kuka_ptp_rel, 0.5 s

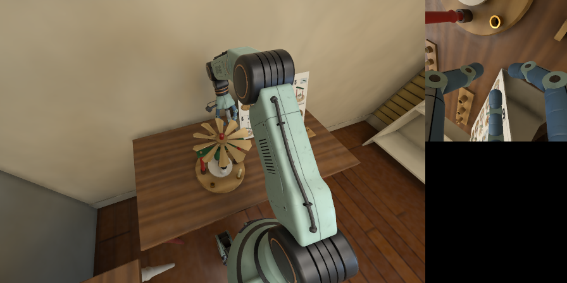R joints 3 45 70 -8 82 10, 504 -64 152, -42 -12 -90, 90 -20 -39, 36, tips 0 -26 147, 22 13 146, -23 13 146. Torso joints 284. Base. Camera 40 186 725, 55 -19 -82, -33 -94 0

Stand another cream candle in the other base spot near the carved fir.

PTP_REL {A1 9.92, A2 -8.15, A3 11.68, A4 -1.47, A5 -1.77, A6 -3.45}
GRIP(35.8)
